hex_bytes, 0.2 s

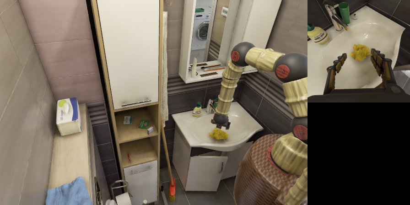R 473 1005 1062, 29 75 59, 90 -1 -43, 85. Camera 1173, 0 60 80, 100 0 0

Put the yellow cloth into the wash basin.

80D7FE7F08008008005B2
